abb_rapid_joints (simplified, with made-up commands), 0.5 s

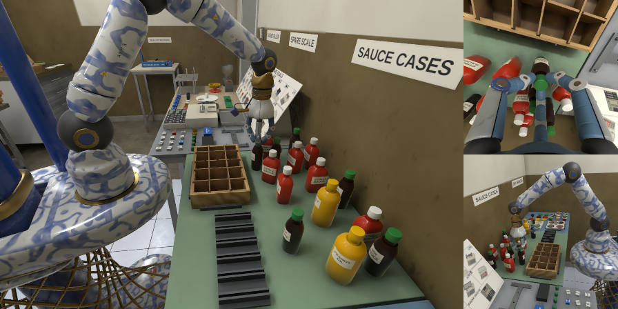R joints -4 28 -7 97 4 55 -59, 537 -12 122, 1 0 -100, 58 81 1, 20, tips 0 -18 147, 15 9 147, -16 9 147. Torso joints 528. Base. Camera 180 -561 465, 36 77 -53, 91 -42 0
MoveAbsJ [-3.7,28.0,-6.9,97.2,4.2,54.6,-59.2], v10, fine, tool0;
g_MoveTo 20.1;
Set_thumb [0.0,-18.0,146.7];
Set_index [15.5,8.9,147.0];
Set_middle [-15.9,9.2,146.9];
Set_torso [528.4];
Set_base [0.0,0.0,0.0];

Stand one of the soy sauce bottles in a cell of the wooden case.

MoveAbsJ [-3.9,26.7,-7.0,96.6,3.9,56.5,-58.9], v20, fine, tool0;
g_MoveTo 3.3;
Set_thumb [0.0,-3.9,139.7];
Set_index [-1.5,-1.1,137.0];
Set_middle [1.1,-0.8,136.9];
Set_base [-0.1,0.1,0.0];
